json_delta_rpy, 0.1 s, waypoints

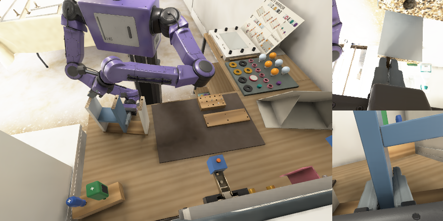R 452 85 67, 98 17 7, 17 -99 0, 20. L 438 -21 269, 10 -70 -71, 99 15 0, 6. Base. Camera 794 414 799, -54 -15 -83, -24 97 -2

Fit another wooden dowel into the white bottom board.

{"right": {"position": {"x": -0.5, "y": 0.0, "z": -0.7}, "rotation": {"roll": 0.0, "pitch": 0.9, "yaw": 0.1}, "grip": 0.00}, "left": {"position": {"x": 0.3, "y": -0.2, "z": -4.1}, "rotation": {"roll": 0.0, "pitch": -0.1, "yaw": 0.0}, "grip": 0.00}}
